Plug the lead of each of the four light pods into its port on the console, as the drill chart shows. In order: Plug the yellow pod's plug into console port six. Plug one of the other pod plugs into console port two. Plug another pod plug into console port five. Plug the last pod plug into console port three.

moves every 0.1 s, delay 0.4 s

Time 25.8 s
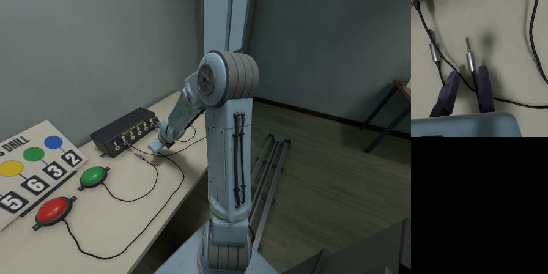C541 R447630385451580534557500582031e511529328

R493515501
R493515500
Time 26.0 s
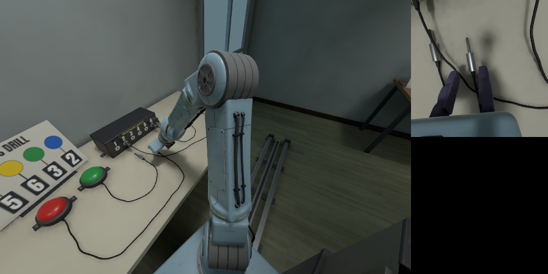C541 R447630385451580534557500582031e511529328

R494513500
R496510501
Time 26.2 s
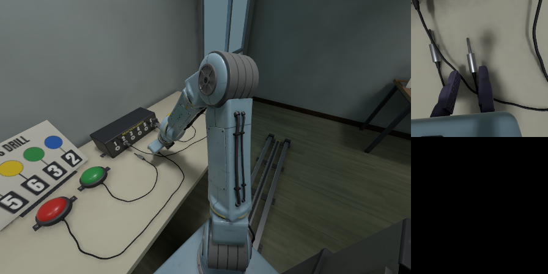C541 R446631385451580534557500582027e512530329

R498506501
hold
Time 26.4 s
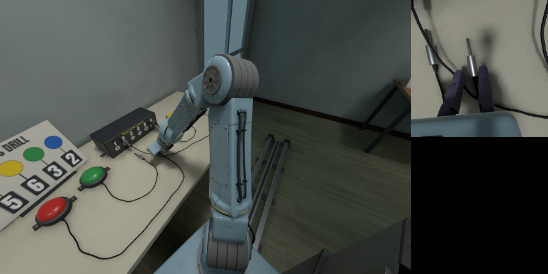C541 R444635385451581534557500582023e514532335

hold
R500500500500500500477
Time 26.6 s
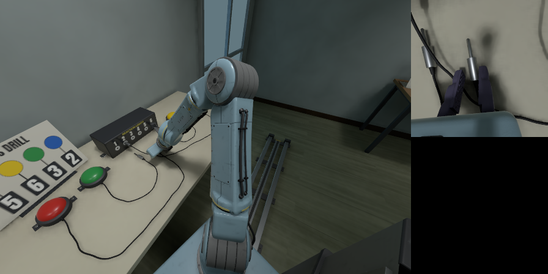C541 R443637385451581534557500582023e516535339

hold
hold
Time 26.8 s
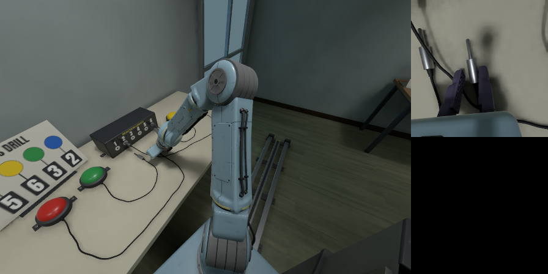C541 R443638385451580534557500582023e516537342

hold
hold
hold
